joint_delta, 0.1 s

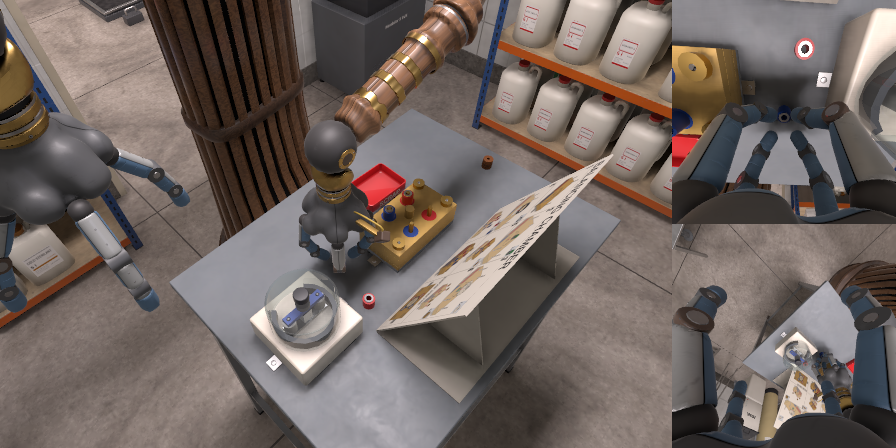R joints 107 106 -84 117 107 -88 -73, 412 -628 372, 0 0 -100, 10 99 0, 195, tips 0 -110 179, 109 0 179, 0 109 179, -109 0 179. L joints -13 86 -110 83 -92 70 51, 495 -292 57, 0 1 -100, 68 -73 0, 35, tips 0 27 179, 27 0 179, 0 -27 179, -27 1 179. Torso joints 404. Base. Camera 868 -687 816, -43 46 -78, 76 65 -5

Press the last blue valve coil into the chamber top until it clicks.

Rt500500500i500500500m500500500r500500500 L501500500500500500501499t500500500i500500500m500500500r500500499 B500500500
